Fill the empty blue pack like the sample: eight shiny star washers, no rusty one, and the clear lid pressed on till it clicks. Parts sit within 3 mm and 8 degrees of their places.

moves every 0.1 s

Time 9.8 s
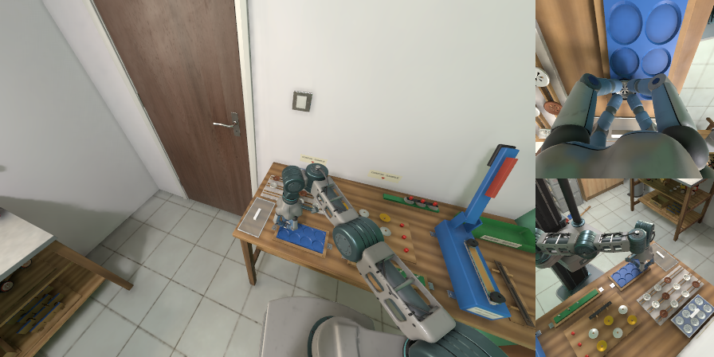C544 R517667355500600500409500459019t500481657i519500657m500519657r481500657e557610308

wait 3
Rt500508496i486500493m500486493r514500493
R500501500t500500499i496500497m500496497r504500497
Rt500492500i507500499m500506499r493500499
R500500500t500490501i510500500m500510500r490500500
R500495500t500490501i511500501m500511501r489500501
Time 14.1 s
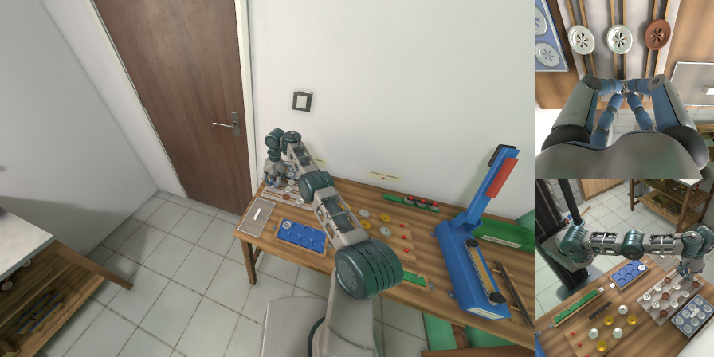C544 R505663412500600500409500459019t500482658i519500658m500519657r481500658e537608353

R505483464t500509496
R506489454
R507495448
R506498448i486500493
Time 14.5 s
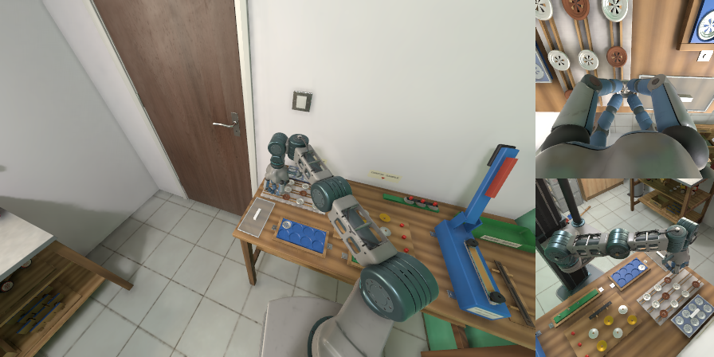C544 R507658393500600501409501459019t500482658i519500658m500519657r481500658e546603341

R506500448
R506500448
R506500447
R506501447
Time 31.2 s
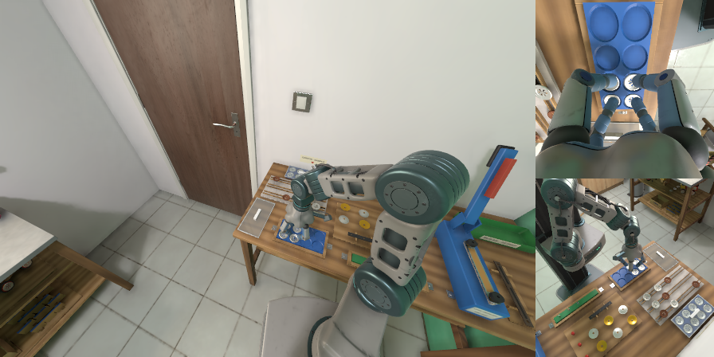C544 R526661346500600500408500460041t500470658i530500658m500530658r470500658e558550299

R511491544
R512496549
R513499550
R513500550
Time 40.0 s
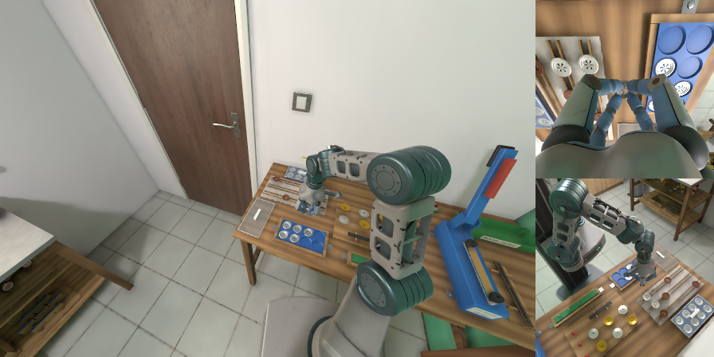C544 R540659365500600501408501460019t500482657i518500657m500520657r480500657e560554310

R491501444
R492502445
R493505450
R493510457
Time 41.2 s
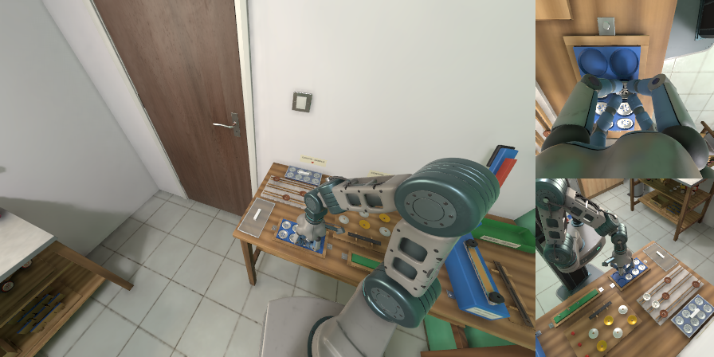C544 R535667335500600500408500460019t500482657i518500657m500520657r480500657e563550294

hold
hold
Rt500508496i488500494m500487494r513500494
R500501500t500500498i497500497m500496497r504500497
Rt500492500i508500500m500506500r494500500
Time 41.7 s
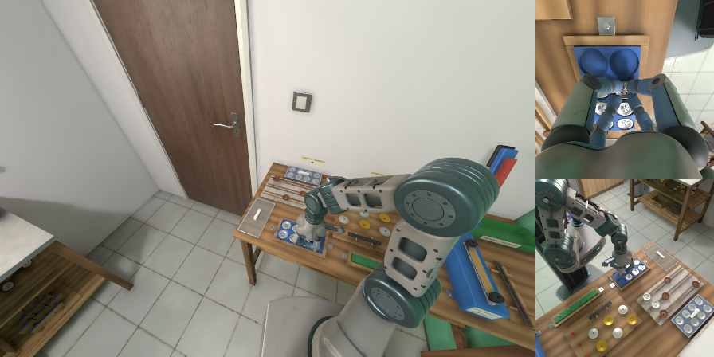C544 R536668335500600500408500460019t500481656i518500656m500519656r480500656e563550294

R500500500t500489501i512500501m500510501r490500501
R500496500i512500502m500511502
R501491502t500491501r492500501
R504485510t500497500i502500500m500503500r497500500
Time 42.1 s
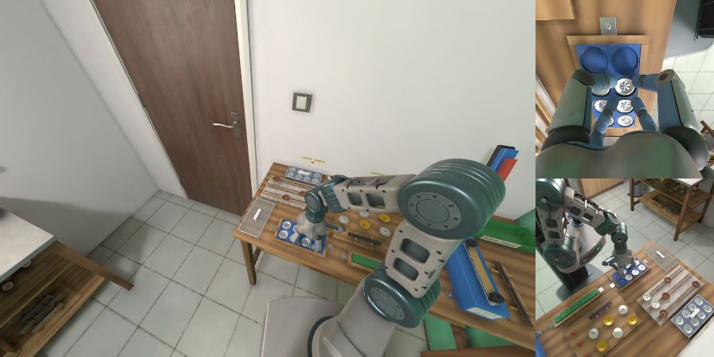C544 R536665336500600500408500460041t500470658i530500657m500529658r470500657e564550293

R509482519
R514486532t500501500
R518491542
R520496546t500501500
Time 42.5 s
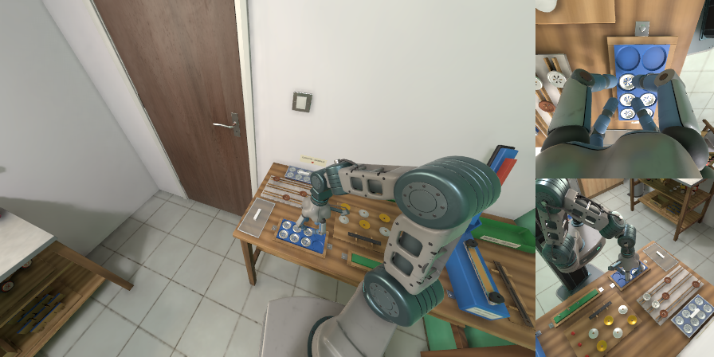C544 R542659351500600500408500460041t500470657i529500657m500530657r470500657e565550297

R520498547
R520500547
R519502546
R518504542
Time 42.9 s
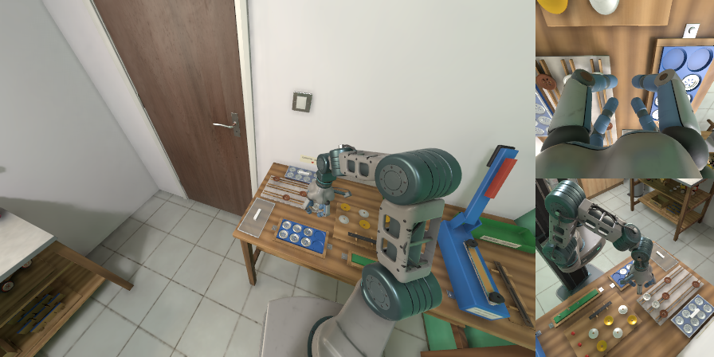C544 R550660371500600499408499460040t500471657i529500657m500530657r470500657e565555310

R516507537
R511511528
R507513517
R503510508
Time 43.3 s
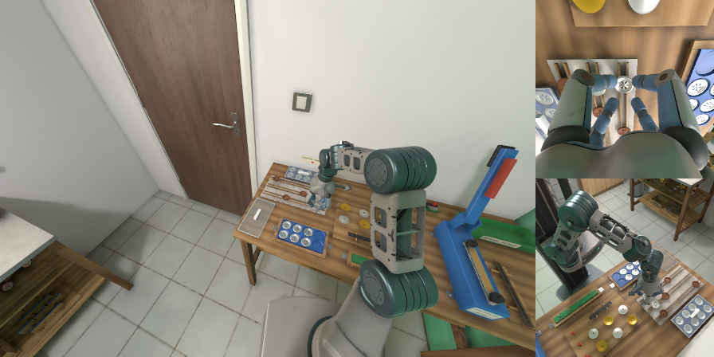C544 R555664381500600499408500460040t500471657i529500657m500530657r470500657e565560320

R501506502
hold
hold
hold
hold
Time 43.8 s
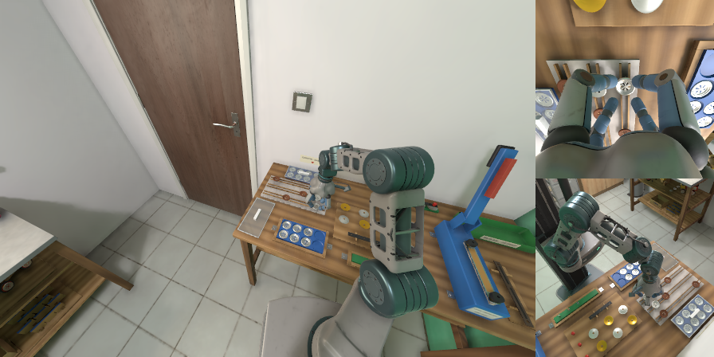C544 R555665381500600500408500460040t500471657i529500657m500530657r470500657e565561321

hold
R500506499t500512500i489500500m500489500r511500500
R500511499
R500509499t500508500i489500500m500489500r511500500
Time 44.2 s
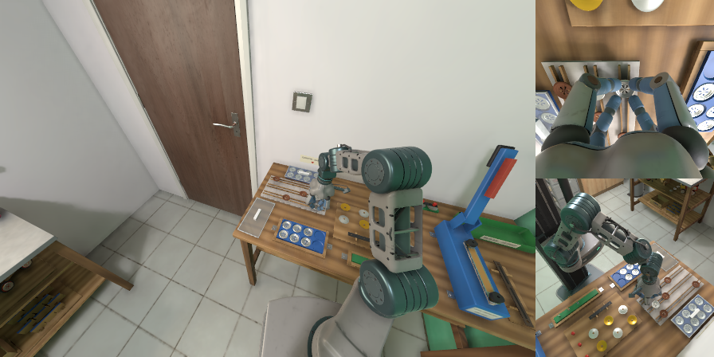C544 R555668381500600500408500460022t500481657i521500657m500521657r479500658e565562322

Rt500503498i495500498m500495498r505500498
Rt500507497i490500496m500490496r510500496
Rt500510495i486500492m500485492r515500492
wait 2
R500497499
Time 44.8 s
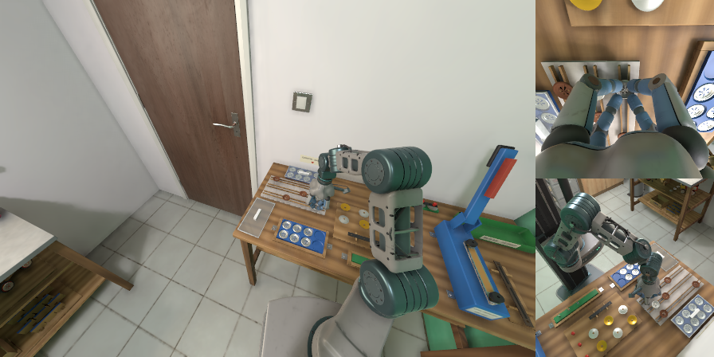C544 R555668381500600500408500460019t500481657i519500657m500519657r481500657e565562322

R499491497
R498483489
R498480478
R497483464
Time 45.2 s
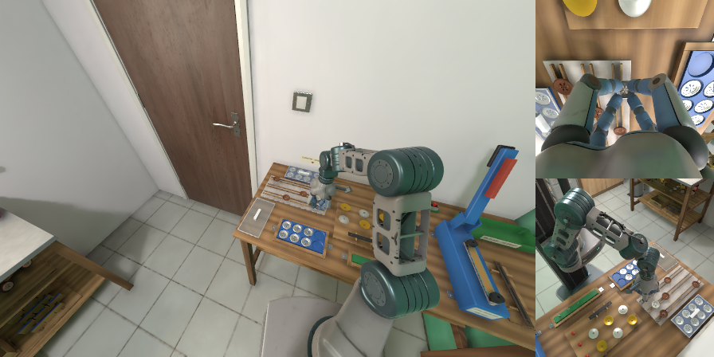C544 R554662376500600501408500460019t500481657i519500657m500519657r481500657e565558316

R495490453
R494496449
R495501449
R496506453
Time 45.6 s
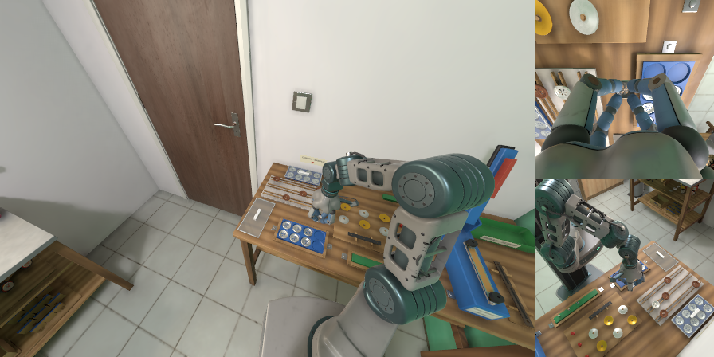C544 R552660355500600501408500460019t500481657i519500657m500519657r481500657e568551299

R496510460
R497515473
R498517485e501503501
R499513494
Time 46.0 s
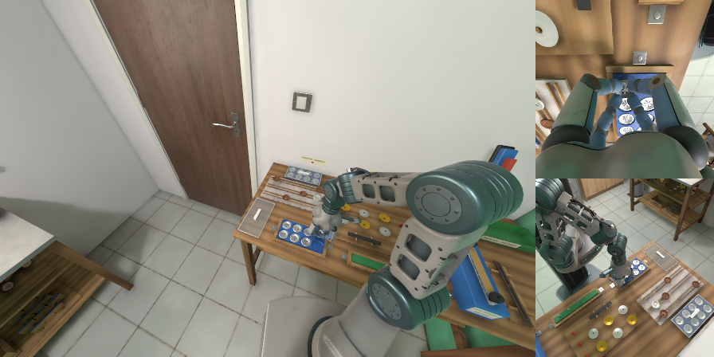C544 R551666343500600501408500460019t500481657i519500657m500519657r481500657e569550294

R500507497
hold
hold
hold
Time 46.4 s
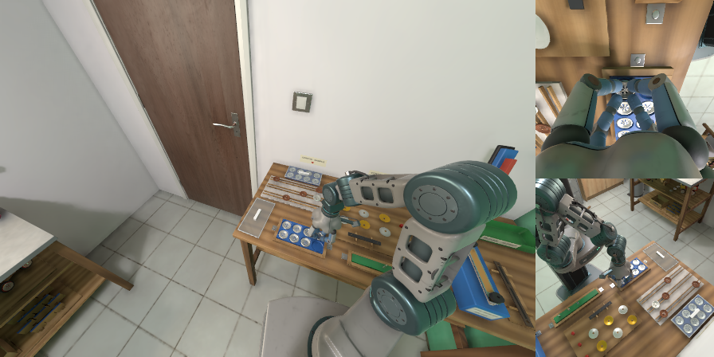C544 R551667342500600500408500460019t500481657i519500657m500519657r481500657e569551295

R500501501t500508496i488500494m500487494r512500494
Rt500501498i497500497m500496497r504500497
R500501500t500492500i507500500m500506500r493500500
R500500500t500489501i511500501m500510501r490500501
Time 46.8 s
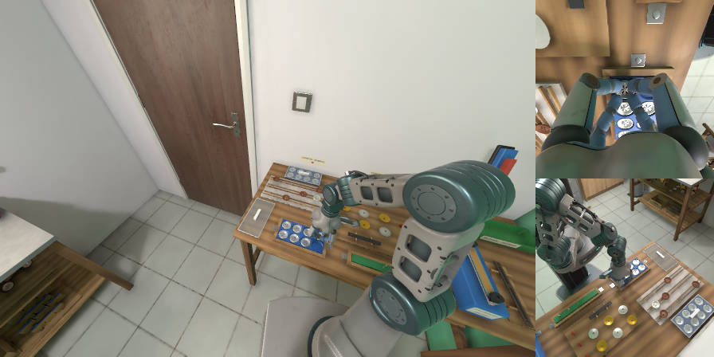C544 R551668342500600500408500460020t500480656i519500656m500519656r480500656e569551295

R500496500t500490502i511500502m500511502r489500502
R500491502t500492502i509500502m500510502r491500502
R502485511t500497500i503500500m500504500r497500500
R504482523t500500499m500501500
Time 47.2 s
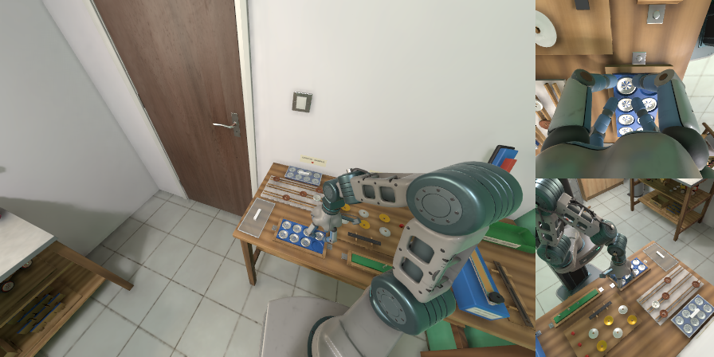C544 R551664344500600500408500460042t500469658i530500658m500530658r470500658e570550294

R505485537t500501500
R506491548m500499500
R508496553
R508499553
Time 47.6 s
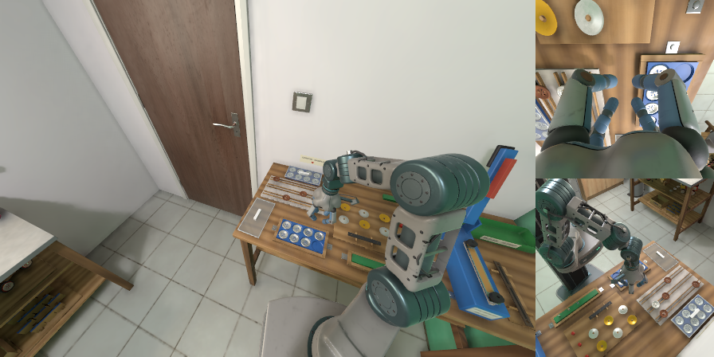C544 R554659363500600500408500460040t500470658i530500657m500530658r470500657e568553305

R508500553
R508501553
R507504549
R506507542
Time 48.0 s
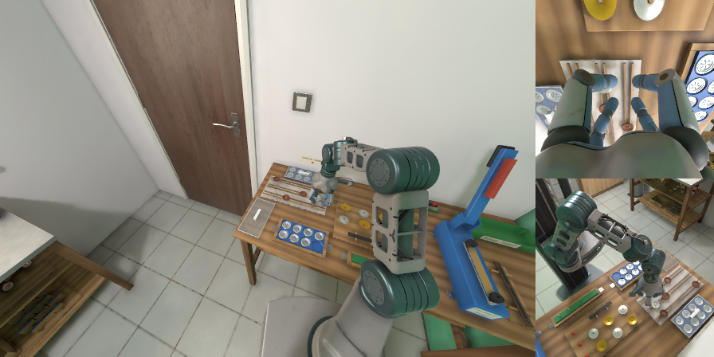C544 R557660385500600499408499460040t500470658i530500657m500530658r470500657e566561322

R504511531
R503513520
R501510509
R500506503
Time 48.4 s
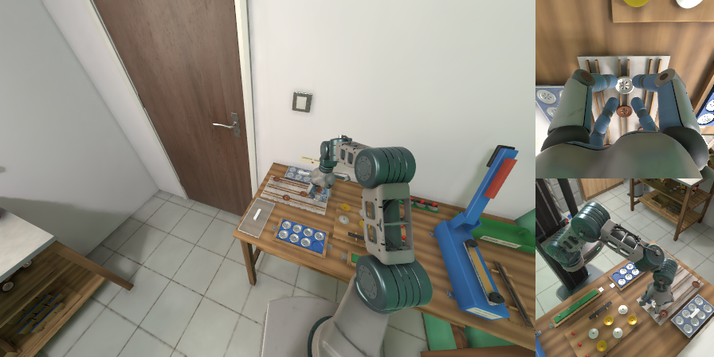C544 R559665395500600499408500460040t500470658i530500657m500529658r470500657e565567330

hold
hold
R500500499
hold
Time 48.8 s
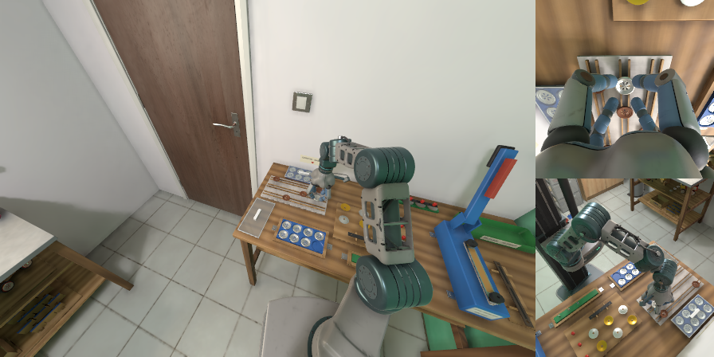C544 R559665395500600500408500460040t500470658i530500657m500529658r470500657e565567331

hold
R500500500
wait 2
R500506500t500513500i489500500m500488500r511500500
R501511499
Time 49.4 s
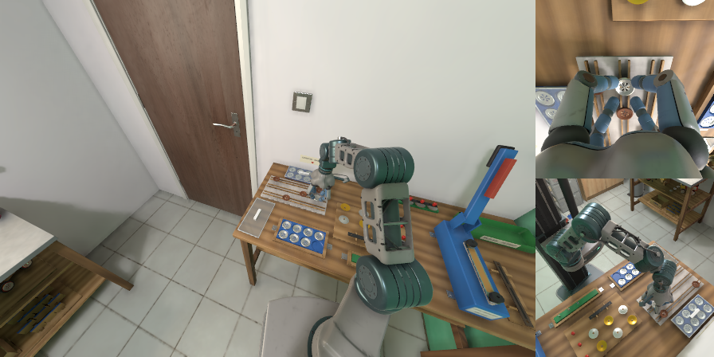C544 R559667395500600500408500460029t500477658i525500657m500524658r475500658e565568331

R501509499t500506499i489500500m500489499r511500500
R500503500t500504499i495500500r505500500
Ri499500499r501500499
R500503500t500507497i494500496m500492496r507500496
Rt500510495i488500493m500486493r512500493
R500502500t500511495i486500493m500484492r514500493
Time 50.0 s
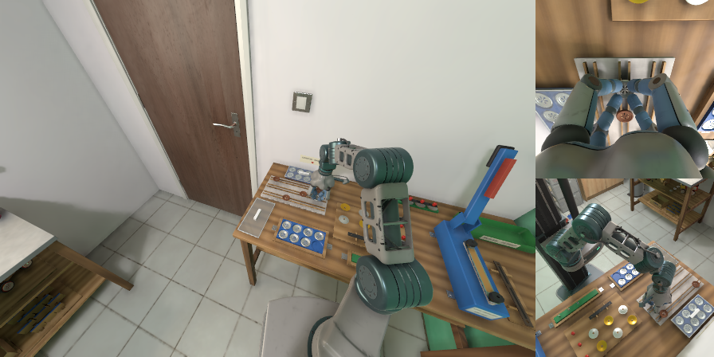C544 R559668395500600500408500460019t500481657i519500657m500519657r481500657e565568332

R500497499
R499491497
R498483488
R496480476
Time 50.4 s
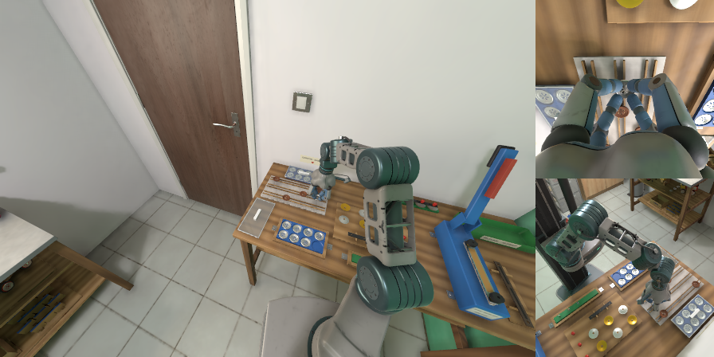C544 R558663391500600500408500460019t500481658i519500657m500519657r481500657e565566328

R493484462
R490490452
R490495447e506482459
R490498446
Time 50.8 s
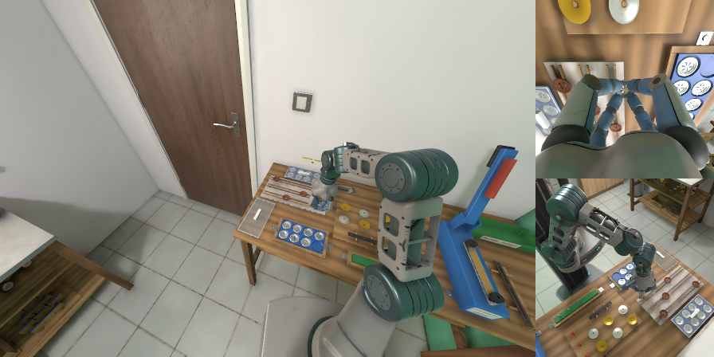C544 R554659371500600501408501460019t500481658i519500657m500519657r481500657e566556313

R490500446
R489500446
R490501446
R491502447
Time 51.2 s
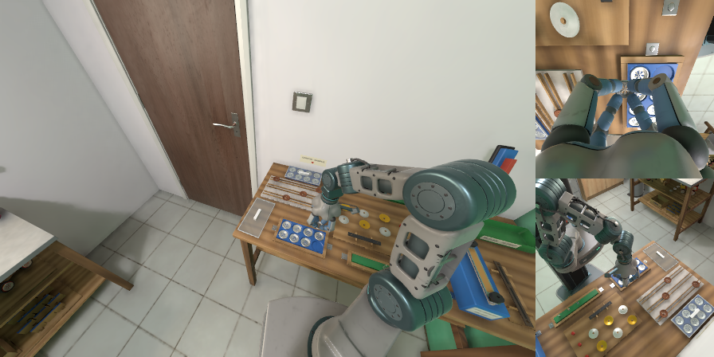C544 R550660348500600501408501460019t500481658i519500657m500519657r481500657e569550296

R490506452
R491510459
R495515471
R497517483e500504500
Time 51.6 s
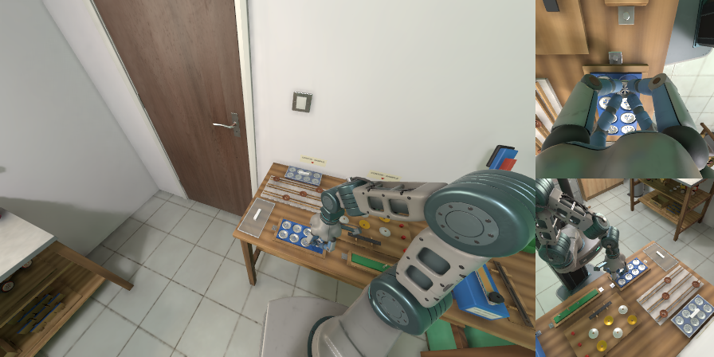C544 R547665332500600501408500460019t500481658i519500657m500519657r481500657e571548286

R498513493e499505503
R500507497e499504504
Re499501502
hold
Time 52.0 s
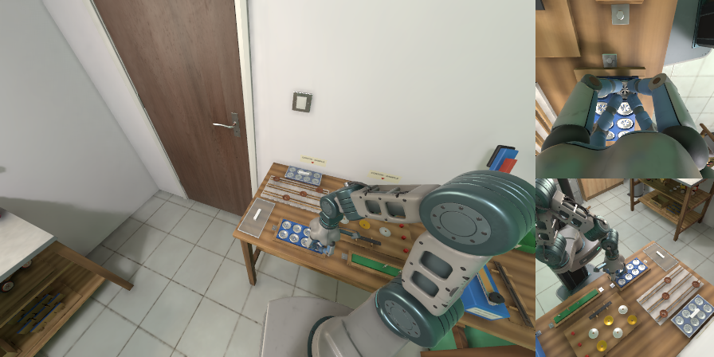C544 R547667331500600500408500460019t500481658i519500657m500519657r481500657e570550287

R500500500
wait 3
Rt500509495i489500494m500487493r512500493
R500501500t500500498i499500498m500497497r502500497
Rt500490500i509500500m500509499r491500500
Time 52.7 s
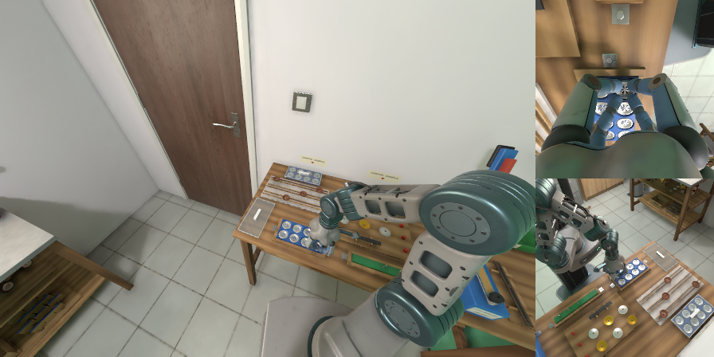C544 R547668331500600500408500460019t500481657i519500656m500519657r481500656e570550287

R500499500t500486500i513500501m500513500r487500501
R500493500t500486501i513500502m500514501r487500502
R499486501t500490501i509500501m500509501
R493475505t500498500i503500500m500503500
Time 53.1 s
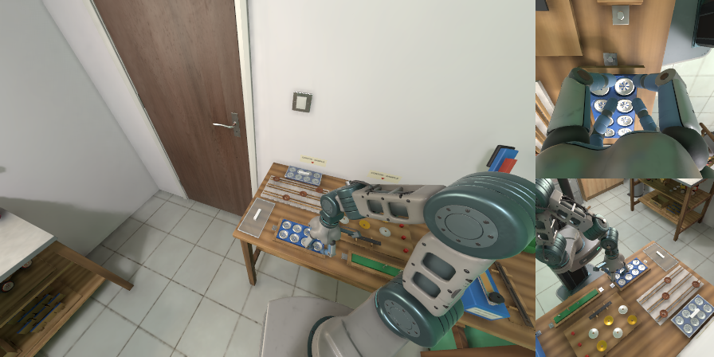C544 R547665331500600500408500460047t500466657i532500657m500532657r468500658e571549285

R485469510t500501500i501500500r499500500
R472473517499501499500
R460482524
R454491529500501500500m500500501
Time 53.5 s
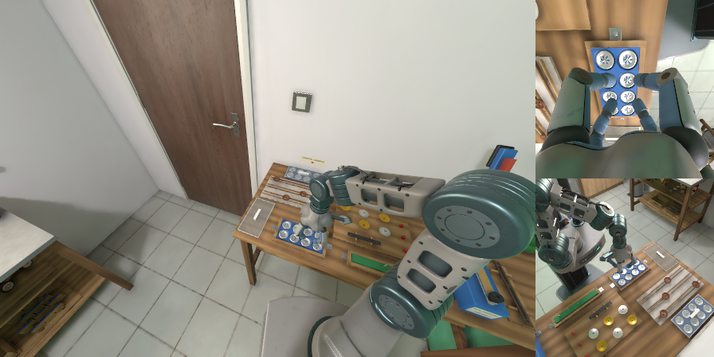C544 R536654338501600500408500461046t500467657i533500657m500533657r467500658e568549288

R453496530
R453499530
R452501530
R452501529500501500500
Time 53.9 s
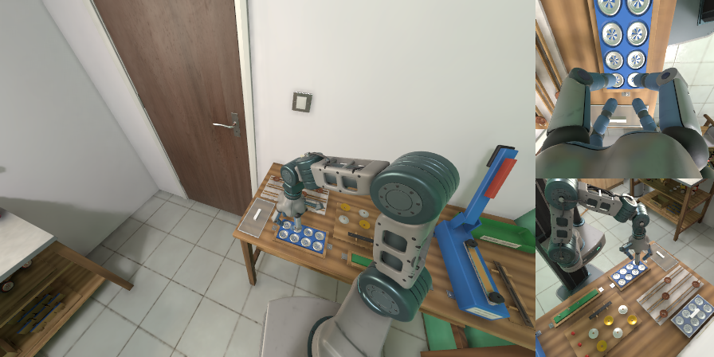C544 R515653351500600500408500461046t500467657i533500657m500533658r467500658e555552302

R453500529e467515529
R453502530
R455506528501501501500
R460514525
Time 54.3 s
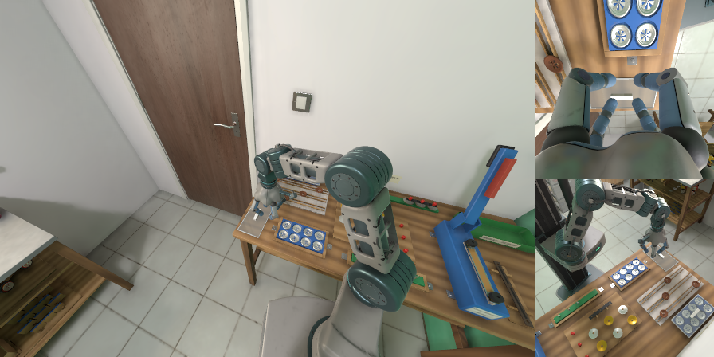C544 R495654363501600499407500463046t500467657i533500657m500533658r467500658e539559315

R468521520
R481523512
R492522505501501500500
R499515502
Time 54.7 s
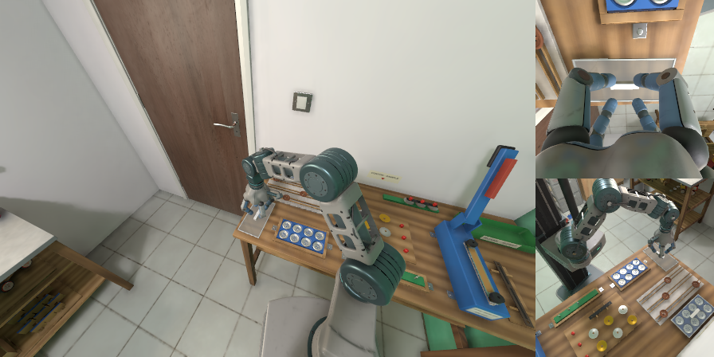C544 R486663369501600499407500463046t500467657i533500657m500533658r467500658e530565322

R500508500
R500503500
hold
hold
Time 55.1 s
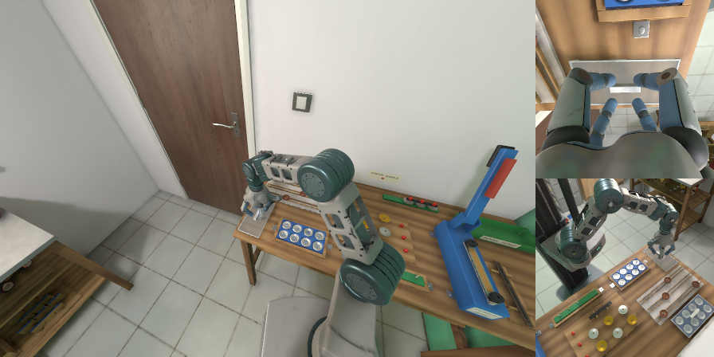C544 R486665369500600500407500464046t500467657i533500657m500533658r467500658e529566323

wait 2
R498503500
R497507501
R497511501500499500500
R499512501
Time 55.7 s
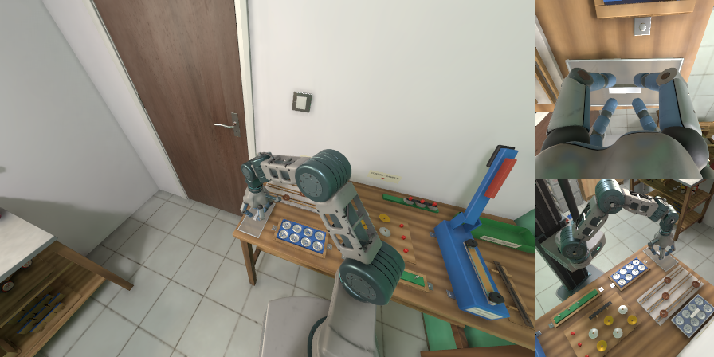C544 R485668369501600500407500463046t500467657i533500657m500533658r467500658e528567324

R500508500
R500504500
hold
hold
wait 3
